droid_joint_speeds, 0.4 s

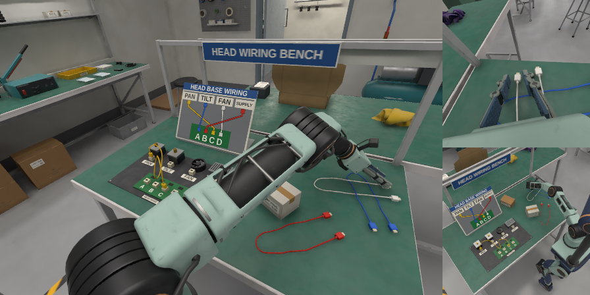R joints 22 79 24 48 -92 54 -75, 760 -344 841, 29 -73 -62, -93 -38 1, 35. Torso joints 371. Base. Camera -6 -178 1408, 69 46 -56, 51 -86 -8

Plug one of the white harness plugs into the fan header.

[-0.01, 0.10, -0.02, -0.13, 0.00, -0.05, -0.04, 0.75, 0.000, 0.000, 0.000, 0.000]
